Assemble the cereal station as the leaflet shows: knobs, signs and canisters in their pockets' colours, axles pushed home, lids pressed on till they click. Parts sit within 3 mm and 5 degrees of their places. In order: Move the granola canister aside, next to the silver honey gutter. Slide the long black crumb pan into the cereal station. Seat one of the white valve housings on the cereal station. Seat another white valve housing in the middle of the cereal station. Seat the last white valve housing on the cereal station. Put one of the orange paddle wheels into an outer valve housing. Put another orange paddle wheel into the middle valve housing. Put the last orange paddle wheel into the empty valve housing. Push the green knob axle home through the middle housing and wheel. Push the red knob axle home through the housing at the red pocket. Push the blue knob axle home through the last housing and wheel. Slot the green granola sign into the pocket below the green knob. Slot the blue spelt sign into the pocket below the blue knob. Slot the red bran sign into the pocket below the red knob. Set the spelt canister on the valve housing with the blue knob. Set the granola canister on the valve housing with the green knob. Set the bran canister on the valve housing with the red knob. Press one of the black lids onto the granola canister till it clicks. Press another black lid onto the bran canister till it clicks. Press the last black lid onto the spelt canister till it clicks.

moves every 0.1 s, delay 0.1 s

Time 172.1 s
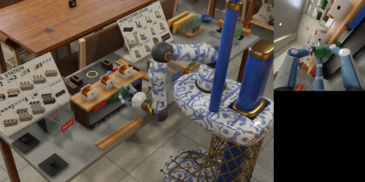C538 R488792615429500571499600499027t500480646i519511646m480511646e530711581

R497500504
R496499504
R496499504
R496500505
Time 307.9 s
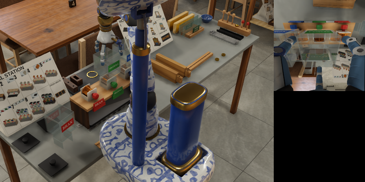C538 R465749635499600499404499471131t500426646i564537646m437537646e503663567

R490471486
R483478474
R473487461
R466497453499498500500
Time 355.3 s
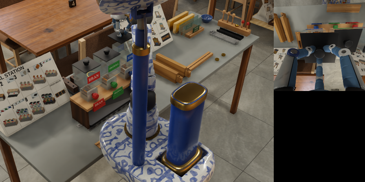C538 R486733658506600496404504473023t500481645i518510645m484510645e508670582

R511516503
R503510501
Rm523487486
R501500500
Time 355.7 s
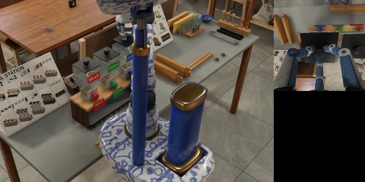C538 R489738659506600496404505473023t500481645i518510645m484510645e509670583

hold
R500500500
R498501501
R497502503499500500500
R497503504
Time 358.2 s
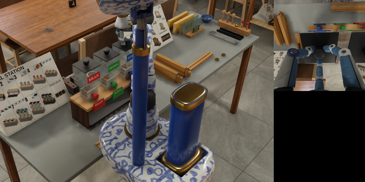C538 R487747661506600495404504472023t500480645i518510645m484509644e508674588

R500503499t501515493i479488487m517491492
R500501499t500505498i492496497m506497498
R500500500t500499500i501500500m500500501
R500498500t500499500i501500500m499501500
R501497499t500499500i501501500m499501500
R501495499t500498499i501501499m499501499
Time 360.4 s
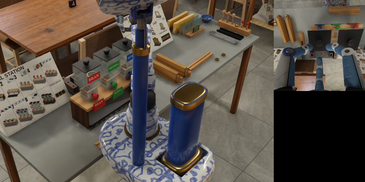C538 R487724661506600494404504473043t500471646i525514646m474515647e506673587

hold
hold
hold
hold
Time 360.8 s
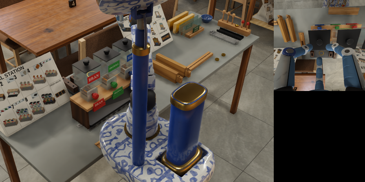C538 R487723661506600494404504473043t500471646i525514646m474515647e506674588

hold
hold
hold
hold
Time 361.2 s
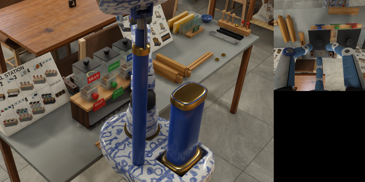C538 R487723661506600494404504473043t500471646i525514646m474515647e506674588

hold
hold
hold
hold
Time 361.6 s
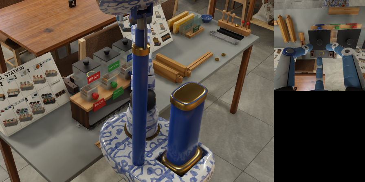C538 R487723661506600494404504473043t500471646i525514646m474515647e506674588

done
